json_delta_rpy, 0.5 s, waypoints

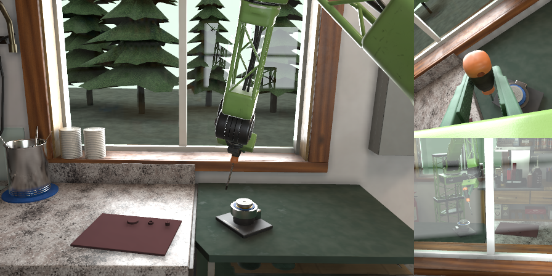R 917 -231 281, 64 -60 -48, -74 -64 -20, 33. Base. Camera 69 490 581, 79 -56 -24, -57 -82 1

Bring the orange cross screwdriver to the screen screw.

{"arm": {"position": {"x": -9.4, "y": -29.8, "z": -3.6}, "rotation": {"roll": -8.5, "pitch": 9.7, "yaw": 11.5}, "grip": 0.00}, "base": {"forward": 0.1, "left": 0.1, "turn_left": 0.0}}
